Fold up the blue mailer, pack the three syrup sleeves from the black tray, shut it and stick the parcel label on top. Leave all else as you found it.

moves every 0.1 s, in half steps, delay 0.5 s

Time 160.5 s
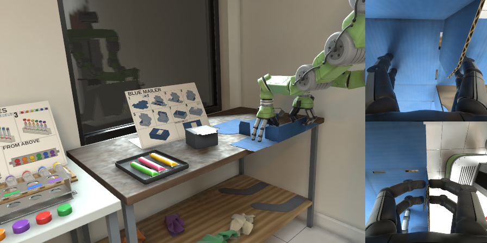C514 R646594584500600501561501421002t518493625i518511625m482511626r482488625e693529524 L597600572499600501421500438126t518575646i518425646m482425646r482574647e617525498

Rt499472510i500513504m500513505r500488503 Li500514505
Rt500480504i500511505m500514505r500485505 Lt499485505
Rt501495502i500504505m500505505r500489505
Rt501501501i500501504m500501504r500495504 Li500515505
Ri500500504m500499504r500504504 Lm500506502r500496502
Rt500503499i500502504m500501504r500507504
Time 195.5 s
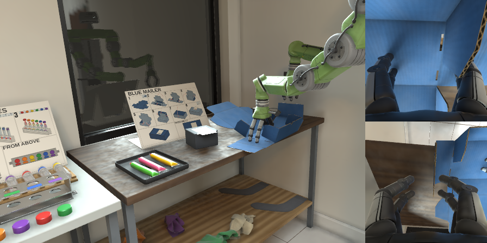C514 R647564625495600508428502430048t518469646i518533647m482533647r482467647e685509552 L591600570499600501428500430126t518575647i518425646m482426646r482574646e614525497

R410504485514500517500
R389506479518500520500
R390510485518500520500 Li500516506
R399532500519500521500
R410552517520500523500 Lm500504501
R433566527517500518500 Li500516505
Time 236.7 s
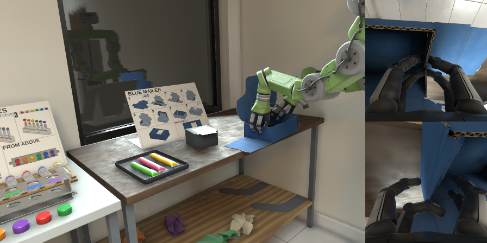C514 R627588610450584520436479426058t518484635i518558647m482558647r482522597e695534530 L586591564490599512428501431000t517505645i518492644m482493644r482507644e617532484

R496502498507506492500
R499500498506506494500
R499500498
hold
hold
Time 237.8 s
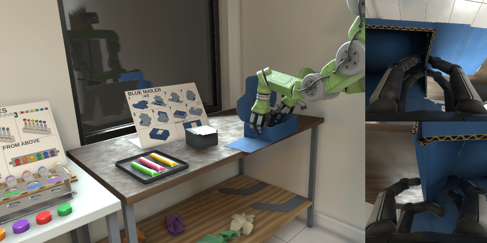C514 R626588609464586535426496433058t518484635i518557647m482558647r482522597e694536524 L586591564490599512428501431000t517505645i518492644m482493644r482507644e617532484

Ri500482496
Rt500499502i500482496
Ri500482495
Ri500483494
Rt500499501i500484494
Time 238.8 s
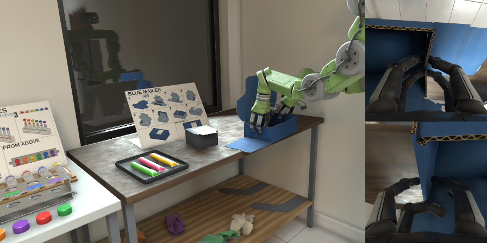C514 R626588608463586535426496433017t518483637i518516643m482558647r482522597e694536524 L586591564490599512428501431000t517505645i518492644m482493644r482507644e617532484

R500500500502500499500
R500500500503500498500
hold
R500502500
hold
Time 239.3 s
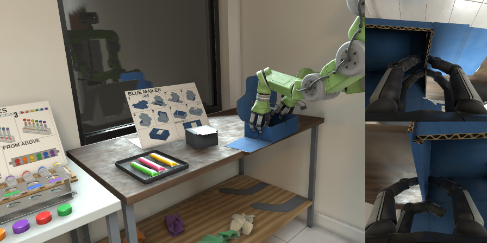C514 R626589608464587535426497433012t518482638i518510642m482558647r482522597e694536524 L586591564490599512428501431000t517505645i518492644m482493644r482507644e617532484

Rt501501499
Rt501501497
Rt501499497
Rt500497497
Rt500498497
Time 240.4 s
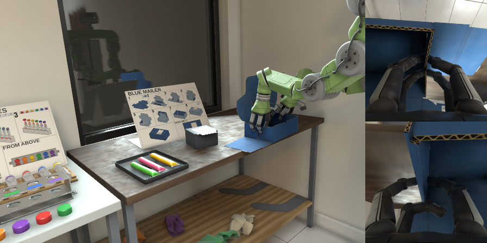C514 R626589608465586536426498433012t519480635i518508641m482558647r482522597e694536524 L586591564490599512428501431000t517505645i518492644m482493644r482507644e617532484

Rt499512494
Rt500509494
Rt501507495
hold
R499500498
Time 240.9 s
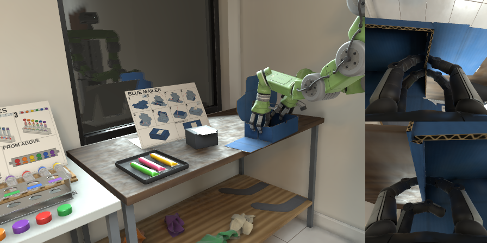C514 R626589608465586536426498433004t518485638i518505640m482558647r482522597e694536524 L586591564490599512428501431000t517505645i518492644m482493644r482507644e617532484

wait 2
R501504497
R501512497
R501518497
R501526495
R503534494t500499503
R505544493t499501502
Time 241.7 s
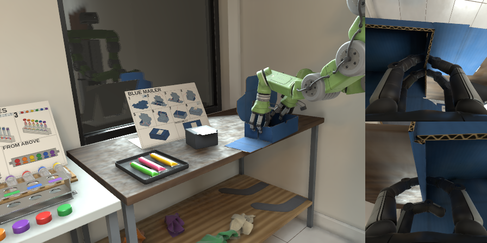C514 R626589608465586536426498433004t519486637i518505640m482558647r482522597e694536524 L586591564490599512428501431000t517505645i518492644m482493644r482507644e617532484

R507554492t499503500r500499503
R510562490t499507496r500498507
R510564490495500496500t500508495r500498509
R509560488t500508495r500497510
R507544489
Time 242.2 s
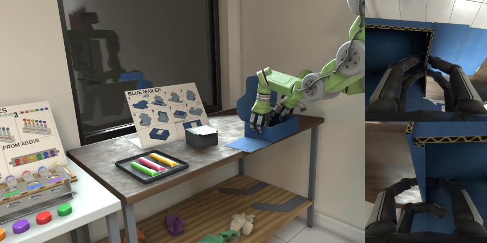C514 R626590608464586537426498433004t519485636i518505638m482558647r482522596e694536524 L586591564490599512428501431000t517505645i518492644m482493644r482507644e617532484

R507528492
R505514493
R504504495
R502502496t501502501r500499507
R502502496t502505499r500498509
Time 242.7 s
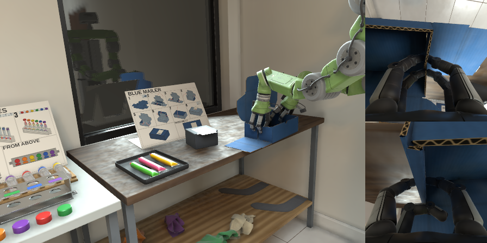C514 R625591609463585538426498433004t518485637i518505638m482558647r482523591e694536524 L586591564489599512428501431000t517505645i518491644m482493644r482507644e617532485

Rt502508497r500497510
Rt501510495r500496509
Rr500495508
Rt499510495r500494505
Rt500491501i500509504r500498498
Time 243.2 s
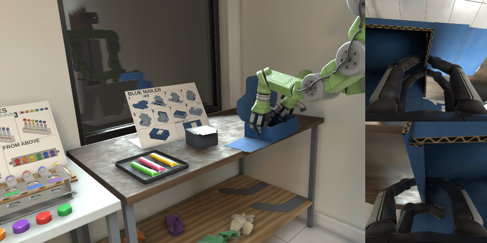C514 R626590608465586536426498433005t518483638i518504639m482558647r482523595e694536524 L586591564490599512428501431000t517505645i518492644m482493644r482507644e617532484

Rt500478503i500513504r500498496
Rt500480502i500517506r500498496
R503504501t499489501i500518505
Rt499503500i500518504r500500501
Rt500508500i500518503r500501506
Rt500508500i500510501r500501506
Rt500506499i500498499r500501506
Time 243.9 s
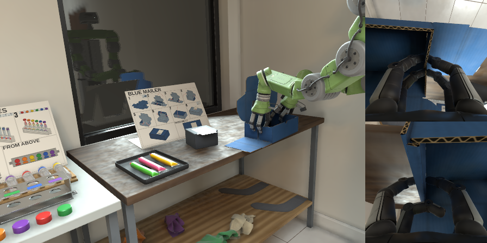C514 R626590608465586537426498433018t519475640i518509641m482558647r482521596e694536524 L586591564490599512428501431000t517505645i518491644m482493644r482507644e617532484

Ri500491498r500500506
Rt500502498i500490498r500500506
Ri500486497r500498505
Ri500483496r500497503
Ri500483495r500496500
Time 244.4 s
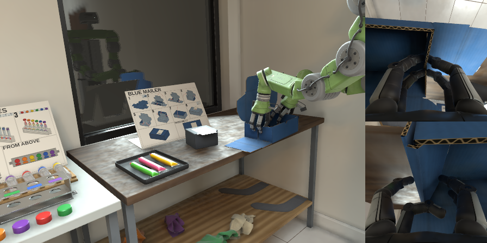C514 R626590608465586536426498433048t519470641i518535647m482558647r482522596e694536524 L586591564490599512428501431000t517505645i518491644m482493644r482507644e617532484

Rr500495498
Ri500495498r500496498
R503498501i500505501r500497499
R503490501
R501484502t500500501i500511503r500503503
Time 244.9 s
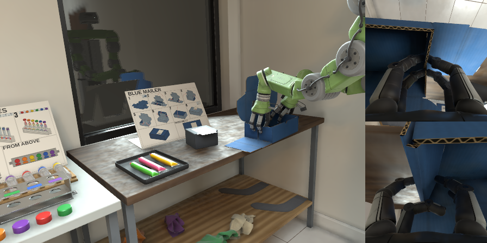C514 R626590608465586536426498433032t519474639i518522645m482558647r482523600e694536524 L586591564490599512428501431000t517505645i518491644m482493644r482507644e617532484

R500484500t500499501i500513503
R500490500i500515503r500503501
Ri500503500
Rt500501499i500495499
Ri500492499
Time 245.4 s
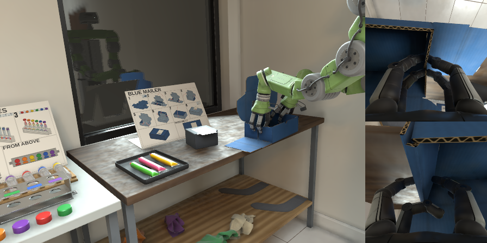C514 R626589608465587536426498433030t519474639i518520644m482558647r482518596e694536524 L586591564490599512428501431000t517505645i518492644m482493644r482507644e617532484

Rt500502499i500494500
R502502499i500493500
R506508499500502500500t500501499i500490500
R506508499i500488499
Ri500488499
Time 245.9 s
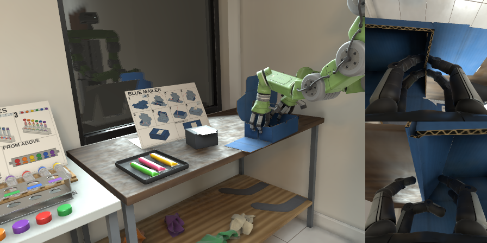C514 R626587608465587536426498433041t519473640i518531646m482558647r482522598e694535524 L586591564490599512428501431000t517505645i518492644m482493644r482507644e617532484

Ri500491498
Ri500496498
Rt500500501i500501497
Rt500489503i500501498
Rt500507500i500501500
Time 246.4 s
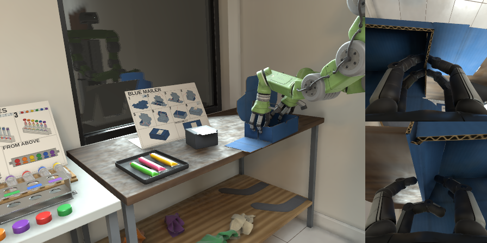C514 R627588608465587536425498434031t519475638i518523647m482558647r482522598e694536524 L586591564490599512428501431000t517505645i518491644m482493644r482507644e617532484

Rt500512499i500490501
Ri500485497
Ri500486496
Rt500503498
Rt499502497
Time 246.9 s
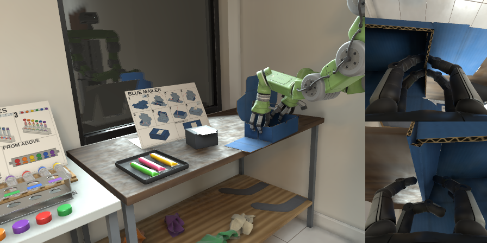C514 R627589608465587536425498434032t519473639i518522645m482558647r482522598e694536524 L586591564490599512428501431000t517505645i518492644m482493644r482507644e617532484

Rt499500497
Rt499500497
Rt500501497
Rt501503496
hold
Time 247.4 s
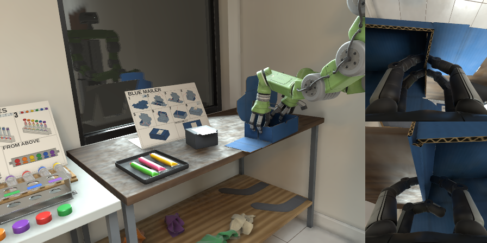C514 R627589608465587536425498434015t519484638i518515645m482558647r482522598e694536524 L586591564490599512428501431000t517505645i518492644m482493644r482507644e617532484

hold
Rt500503504i500486495
Rt499505504i500483492
Rt499507504
Rt499508500
Rt500507497
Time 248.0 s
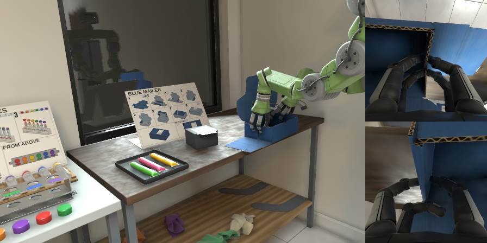C514 R627589608465587536425498434013t519485633i518514645m482558647r482522598e694536524 L586591564490599512428501431000t517505645i518492644m482493644r482507644e617532484

Rt500503496
Rt501497498
hold
Rt501498502
Rt500502500
Rt500505497
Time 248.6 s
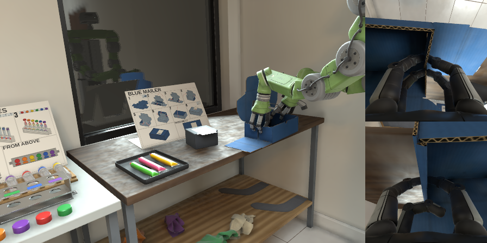C514 R627588608466587536425498434004t518488638i518508642m482558647r482522598e694536524 L586591564490599512428501431000t517505645i518492644m482493644r482507644e617532484

hold
R503500501t500505496
R503504501t499505496
R502510499
R502516499
R503522498
R505528497t501500503
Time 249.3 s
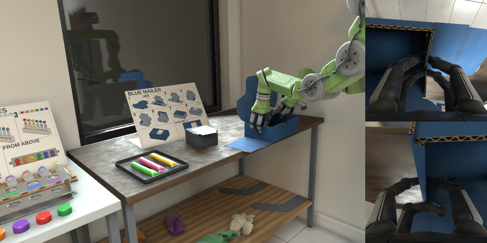C514 R627589608465587536425498434005t519485637i518506641m482558647r482522598e694536523 L586591564490599512428501431000t517505645i518492644m482493644r482507644e617532484

R506534494t502501503
R506540494t503503502r500499502
R508542493t503505499r500499505
R509542492t501506496r500498509
Rt499505496r500497510
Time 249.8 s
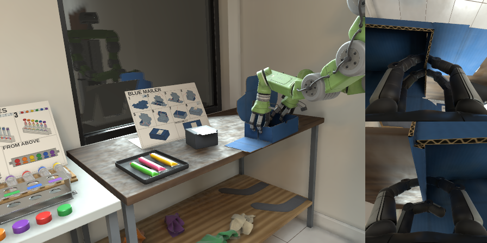C514 R627590608465586537425498434004t518486635i518506641m482558647r482522597e694536524 L586591564490599512428501431000t517505645i518491644m482493644r482507644e617532484

R508542491
hold
hold
Li500511497m500490501r500510501
Li500513496m500492499r500508499
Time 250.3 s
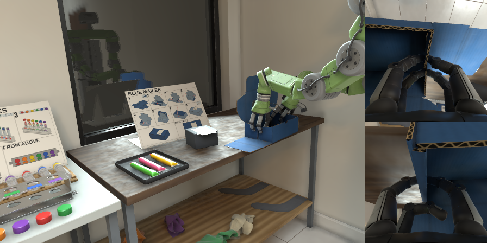C514 R626591608464585538425498434005t521486637i518507641m482558647r482523593e694536524 L586591564490599512428501431000t517505645i518491644m482493644r482507644e617532484

Lm500492499
Lm500490500r500511500
Li500516493m500494501r500506501
Li500517492m500497502r500503502
hold
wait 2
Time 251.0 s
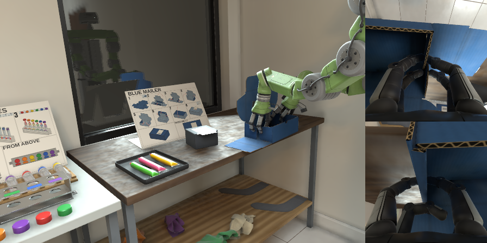C514 R626591608464585538425498434005t520486637i518506641m482558647r482523593e694537523 L586591564490599512428501431000t516503644i518490646m482486643r482514643e617532484

R507528492 L502510499
R506514494 L502508499
R504504495 L502506499
R503494498 L502502499
R502488499t498500502r500498504 L502500499
R502486499t497502500r500498504 L502500499
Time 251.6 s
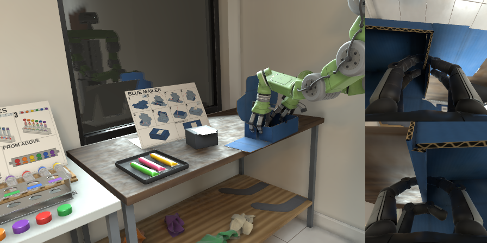C514 R626591608464585538425498434005t520486637i518506641m482558647r482523593e694536523 L586591564490599512428501431000t516503644i518490645m482481645r482518645e617532484

Rt497504498r500498502 L502500499
R501494497t498505496r500499500
Rt500504496r500500499
Rt502504496r500500498 L501500497
hold
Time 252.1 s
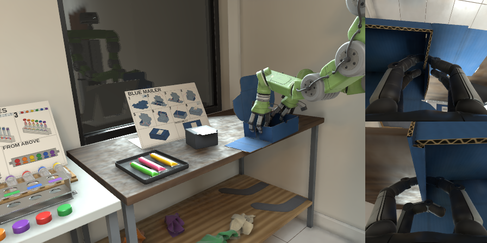C514 R627589608466587536425498434006t519484639i518505641m482558647r482522598e694536523 L586591564490599511428500431000t517504644i518490645m482481645r482518645e617532484

hold
R502500499t501504501r500501501
R503500498t501507500r500501502
Rt501510497
Rt501512494
Rt500510494r500500499
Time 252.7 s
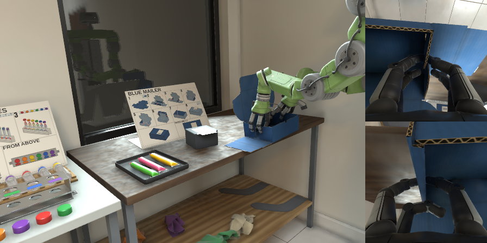C514 R627588608465587536425498434005t518483637i518504640m482558647r482521596e694536523 L586591564490599511428500431000t517504644i518490646m482481645r482518645e617532484

Rt499508495
hold
Rt499499501i500492501
Rt499499499
Rt500500497
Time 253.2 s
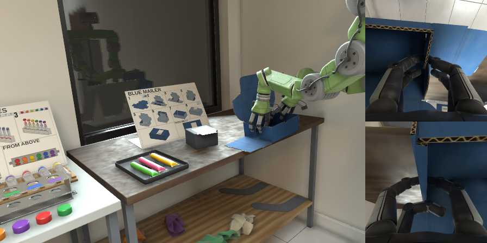C514 R627588608465587536425498433004t519486638i518506641m482558647r482522598e695536523 L586591564490599511428500431000t517504644i518490646m482481645r482518645e617532484

Rt500501496i500492500
Rt501503496
Rt501507495
hold
hold
Rt499504503i500502498
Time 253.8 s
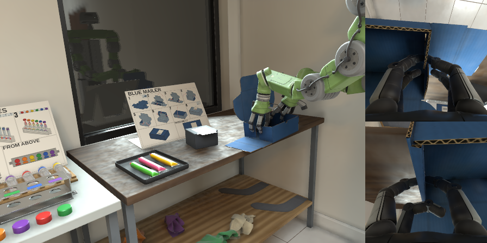C514 R627588608465587536425498434006t518483637i518504645m482558647r482522597e695536523 L586591564490599511428500431000t517504644i518490646m482481645r482518645e617532484

Rt499507502i500506499
Rt498510501i500508499
Rt499511497i500504498
Rt500509494i500496496
Rt501501496i500488494
hold
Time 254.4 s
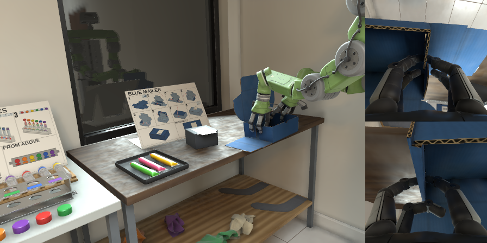C514 R627588608465587536425498433006t519484637i518506646m482558647r482522597e695536523 L586591564490599511428500431000t517504644i518490646m482481645r482518645e617532484

hold
hold
hold
Lt500513502i500491500
Lt500517501i500492499
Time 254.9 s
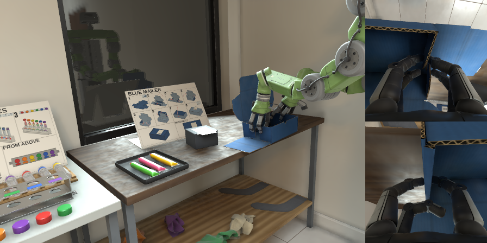C514 R627589608465587536425498433005t518490635i518511644m482558647r482522597e695536523 L586591564490599511428500431000t516504644i518490646m482481645r482518645e617532484

Lt500515499i500492498
Lt501512500i500492500
Lt501502501i500497502m500501501r500500501
Lt501498502i500499502
Lt501496501
Li500502501
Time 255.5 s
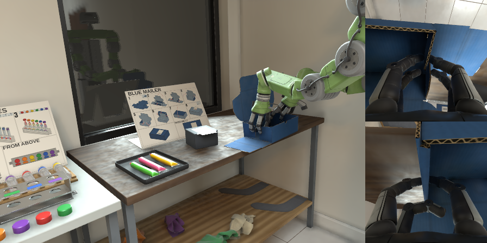C514 R627589608465587536425498434005t518488635i518509644m482558647r482522597e695536523 L586591564490599511428500431010t517513645i518487645m482481645r482518645e617532484

hold
hold
hold
hold
Lm500500501
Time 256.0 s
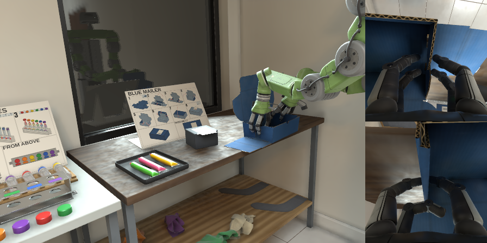C514 R627589608465587536425498434005t518488635i518509644m482558647r482522597e695536523 L586591564490599511428500431022t518519646i518481646m482482646r482518646e617532484

L502496499
hold
L501498497
hold
Rt500500503i500488495
Rt500502502i500484491
Rt501504501
Rt501508498i500486492
Rt501511494
Rt500511494
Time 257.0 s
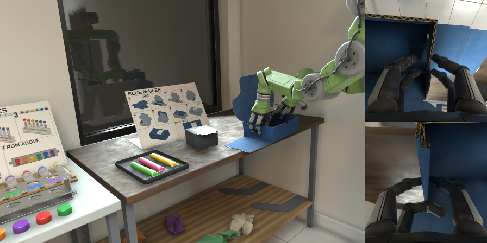C514 R627589608465587536425498434005t518488635i518509644m482558647r482522597e695536523 L586591564490599511428500431020t518519646i518482647m482482647r482518646e617532484

hold
hold
hold
hold
hold
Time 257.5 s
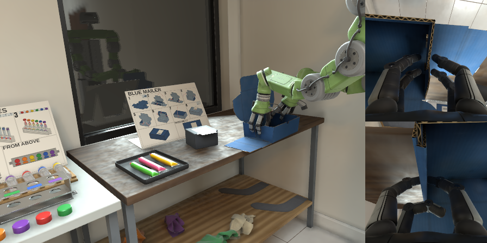C514 R627588608466587536425498434004t519487638i518507643m482558647r482522597e695536523 L586591564490599511428500431020t518519646i518482647m482482647r482518646e617532484

hold
R501496497
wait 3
R500506500
R501516502
R502522499
R502530496
R504540495
R506544494t500499503
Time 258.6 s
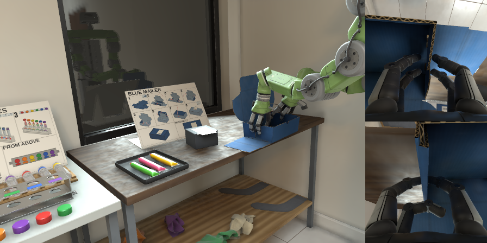C514 R627588608465587536425498433004t519488637i518507643m482558647r482522597e695536523 L586591564490599511428500431020t518519646i518482647m482482647r482518646e617532484

R507556492t499500502r500499504
R510566490t499501500r500498508
R512564489t499504496r500496510
R511560487r500495512
R510542490t500504496r500494513
